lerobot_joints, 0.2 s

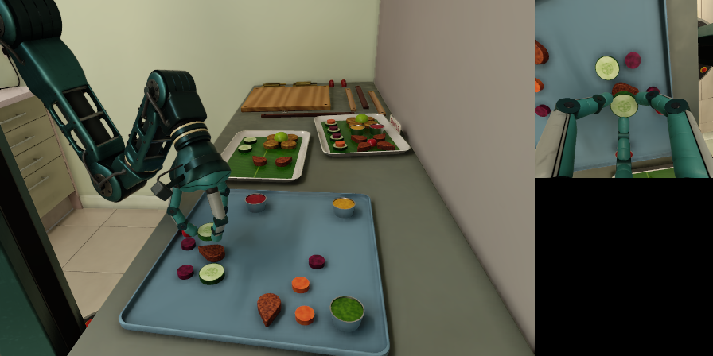R joints 45 19 124 -20 -106 -162, 332 -302 67, 0 -1 -100, -26 96 -1, 39, tips 0 -28 152, 24 14 152, -24 14 152. Torso joints 585. Base. Camera 287 -838 427, 25 85 -46, 95 -32 -6
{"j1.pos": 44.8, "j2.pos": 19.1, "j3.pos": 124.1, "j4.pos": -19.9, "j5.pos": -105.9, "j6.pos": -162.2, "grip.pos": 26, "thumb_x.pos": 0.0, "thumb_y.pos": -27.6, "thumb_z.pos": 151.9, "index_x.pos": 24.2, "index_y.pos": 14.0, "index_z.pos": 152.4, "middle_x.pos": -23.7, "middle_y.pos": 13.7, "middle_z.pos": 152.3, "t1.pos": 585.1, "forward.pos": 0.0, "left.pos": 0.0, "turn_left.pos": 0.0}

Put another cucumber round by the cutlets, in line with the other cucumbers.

{"j1.pos": 35.1, "j2.pos": 15.5, "j3.pos": 130.1, "j4.pos": -21.0, "j5.pos": -108.9, "j6.pos": -161.7, "grip.pos": 16, "thumb_x.pos": 0.0, "thumb_y.pos": -22.9, "thumb_z.pos": 150.0, "index_x.pos": 17.2, "index_y.pos": 9.5, "index_z.pos": 149.3, "middle_x.pos": -16.1, "middle_y.pos": 9.5, "middle_z.pos": 149.4, "t1.pos": 585.1, "forward.pos": 0.0, "left.pos": 0.0, "turn_left.pos": 0.0}
